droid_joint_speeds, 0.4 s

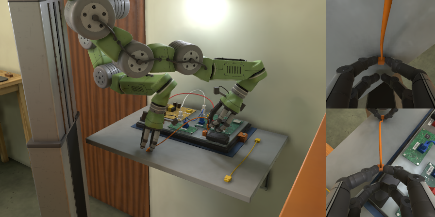R joints -25 43 30 8 70 -147 -10, 473 30 100, -54 -6 -84, -9 100 -1, 4, tips 19 -9 144, 18 11 145, -18 3 145, -18 -5 145. L joints -41 -41 53 88 69 -145 -166, 216 19 28, -27 -1 -96, 3 -100 0, 11, tips 18 15 147, 18 -12 147, -18 -9 146, -18 9 146. Torso joints 830. Base. Camera 257 -1045 618, 2 92 -38, 100 -2 0

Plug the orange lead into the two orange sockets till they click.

[0.00, 0.00, 0.00, 0.00, 0.00, 0.00, 0.00, 1.00, 0.000, 0.000, 0.000, 0.000, 0.000, 0.000, 0.000, 0.000, 0.000, 0.000, 0.000, 0.000, 0.00, 0.00, 0.00, 0.00, 0.00, 0.00, 0.00, 1.00, -0.001, -0.064, -0.036, 0.000, 0.085, -0.057, 0.000, 0.081, -0.058, 0.000, -0.081, -0.059, 0.000, 0.000, 0.000, 0.000]
